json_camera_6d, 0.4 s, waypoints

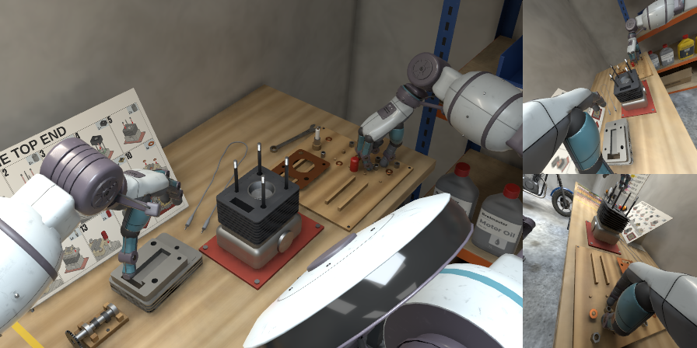R 286 -29 1480, 1 76 65, -96 19 -20, 7, tips 22 38 153, 23 77 155, 8 54 93. L -186 104 1026, 1 76 65, -28 62 -73, 119, tips 21 31 142, 30 -147 143, 6 -148 143. Base. Camera 1786, -1 -76 -65
{"right": {"position": [0.286, -0.029, 1.480], "rotation": [0.276, 0.620, -0.735, -0.961, 0.189, -0.201], "gripper": 0.007, "thumb": [0.022, 0.038, 0.153], "index": [0.023, 0.077, 0.155], "middle": [0.008, 0.054, 0.093]}, "left": {"position": [-0.186, 0.104, 1.026], "rotation": [0.960, 0.176, -0.217, -0.279, 0.622, -0.731], "gripper": 0.119, "thumb": [0.021, 0.031, 0.142], "index": [0.030, -0.147, 0.143], "middle": [0.006, -0.148, 0.143]}, "base": [0.000, 0.000, 0.000]}

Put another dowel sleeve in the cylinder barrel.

{"right": {"position": [0.286, -0.029, 1.480], "rotation": [0.276, 0.620, -0.734, -0.961, 0.190, -0.200], "gripper": 0.000, "thumb": [0.022, 0.043, 0.153], "index": [0.024, 0.074, 0.155], "middle": [0.008, 0.054, 0.093]}, "left": {"position": [-0.186, 0.104, 1.026], "rotation": [0.960, 0.176, -0.216, -0.279, 0.622, -0.731], "gripper": 0.119, "thumb": [0.021, 0.031, 0.142], "index": [0.030, -0.147, 0.143], "middle": [0.006, -0.148, 0.143]}, "base": [0.000, 0.000, 0.000]}
